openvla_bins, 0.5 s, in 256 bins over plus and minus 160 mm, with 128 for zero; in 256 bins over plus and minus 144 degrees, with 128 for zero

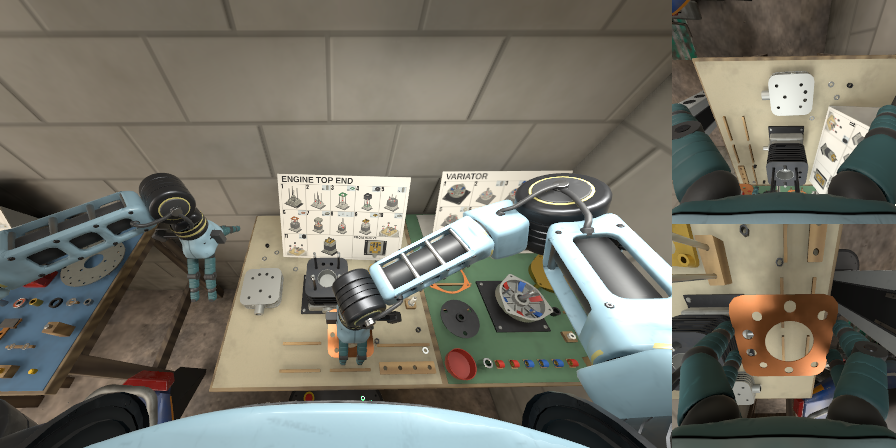R 33 250 522, -1 62 79, 1 79 -62, 100, tips 19 -58 132, 19 58 132, -19 58 132, -19 -58 132. L -285 94 553, 0 62 78, 1 -78 62, 112, tips 19 94 113, 19 -95 113, -19 -93 114, -19 94 113. Base. Head 0 52. Camera 1526, 0 -62 -79

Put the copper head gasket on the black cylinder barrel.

104 44 126 128 128 128 194 128 128 128 128 128 128 128 128 128 128 128 128 128 128 128 128 128 128 255 128 128 128 128 128 128 128 128 128 128 128 128 128 128 128 128 128
